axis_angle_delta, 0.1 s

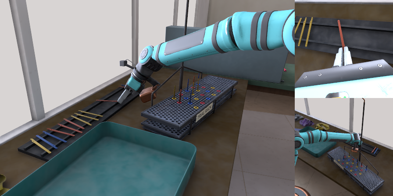R 915 36 36, 43 38 -82, 66 -75 0, 5. Base. Camera 189 600 438, 65 -65 -39, -70 -72 2

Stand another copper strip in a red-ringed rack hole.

position: -0.2 -0.1 2.4; rotation: -0.42 -0.49 0.77 8.2; gripper: 0.2
base: 0.0 0.0 0.0
